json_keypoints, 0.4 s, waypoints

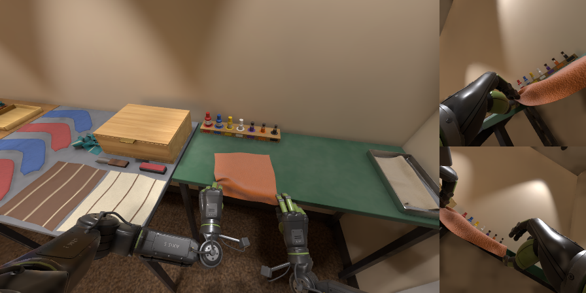R 456 -134 7, 93 20 -30, 29 7 95, 44, tips 15 17 124, 24 76 125, 6 76 125, -10 40 66, -22 39 60. L 480 91 10, 87 13 -48, -47 -7 -88, 0, tips 16 -38 126, 24 -51 126, 7 -50 127, -10 -43 56, -22 -42 50. Base. Head 10 42. Camera 104 14 567, 73 13 -67, 18 -98 0
{"right": {"points": [344.4, -158.0, 43.2, 446.7, -135.8, -23.8, 465.6, -131.3, 37.6], "thumb": [15.1, 16.9, 124.2], "index": [23.9, 76.3, 125.1], "middle": [6.2, 76.2, 125.0], "ring": [-10.0, 40.3, 65.8], "little": [-21.6, 39.0, 59.8]}, "left": {"points": [375.6, 74.9, 67.3, 475.1, 90.1, 1.2, 484.5, 91.4, 18.8], "thumb": [15.6, -38.2, 125.5], "index": [24.4, -50.7, 125.7], "middle": [7.0, -49.6, 126.8], "ring": [-10.1, -42.7, 55.6], "little": [-22.0, -41.8, 50.5]}, "base": [0.0, 0.0, 0.000], "head": [0.176, 0.734]}

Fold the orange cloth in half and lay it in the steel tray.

{"right": {"points": [346.2, -158.3, 42.0, 448.5, -136.1, -25.0, 467.5, -131.5, 36.6], "thumb": [15.2, 17.0, 124.2], "index": [23.4, 76.6, 124.8], "ring": [-10.1, 40.3, 65.8], "little": [-21.4, 39.0, 59.9]}, "left": {"thumb": [15.7, -54.2, 120.0], "index": [22.0, -43.6, 122.8], "middle": [5.6, -41.2, 122.4], "ring": [-10.3, -42.9, 55.4], "little": [-21.5, -41.8, 50.4]}, "base": [-0.2, -0.1, 0.000], "head": [0.178, 0.734]}
